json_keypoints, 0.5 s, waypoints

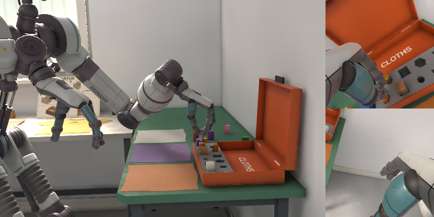R 538 -297 223, 0 0 -100, 100 1 0, 119, tips 21 -14 152, 30 130 154, 6 130 155. L 714 228 131, 0 2 -100, -90 -43 -1, 5, tips 21 -44 154, 30 -69 156, 6 -69 154. Camera 1138 -1027 461, -41 89 -18, 91 42 -4
{"right": {"points": [538.7, -296.5, 342.7, 468.7, -297.3, 223.0, 607.7, -296.2, 222.4], "thumb": [21.3, -13.6, 151.9], "index": [29.9, 129.6, 153.6], "middle": [5.8, 130.3, 154.5]}, "left": {"points": [714.0, 225.7, 250.7, 702.6, 222.4, 130.7, 725.0, 233.0, 130.8], "thumb": [21.0, -43.8, 153.6], "index": [30.0, -69.2, 155.6], "middle": [5.6, -68.7, 154.4]}}

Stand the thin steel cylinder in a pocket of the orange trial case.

{"right": {"points": [538.0, -297.3, 342.9, 468.5, -297.2, 222.9, 607.5, -297.4, 222.9], "thumb": [21.2, -13.5, 151.9], "index": [30.0, 129.5, 153.6]}, "left": {"points": [756.8, 143.9, 230.8, 747.4, 139.7, 110.8, 765.5, 148.1, 110.7], "thumb": [22.4, -54.2, 150.6], "index": [29.3, -60.4, 152.6], "middle": [6.4, -65.2, 153.2]}}
